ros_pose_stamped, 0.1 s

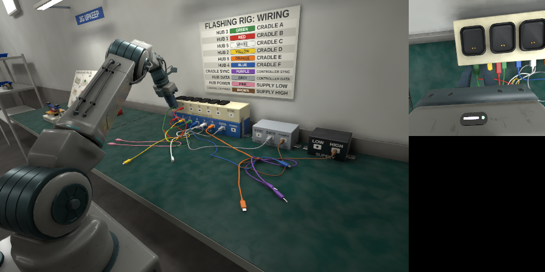R 698 379 111, 35 1 -94, 1 -100 -1, 26. Base. Camera 22 -413 382, 68 61 -40, 64 -77 -9
pose: {position: {x: 0.6981, y: 0.3794, z: 0.1115}, orientation: {x: -0.984, y: -0.003, z: -0.179, w: 0.004}}
gripper: {position: 0.0257}
base: {forward: 0.0000, left: 0.0000, turn_left: 0.000}

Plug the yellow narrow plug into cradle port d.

pose: {position: {x: 0.6853, y: 0.3772, z: 0.1269}, orientation: {x: -0.984, y: -0.006, z: -0.179, w: 0.004}}
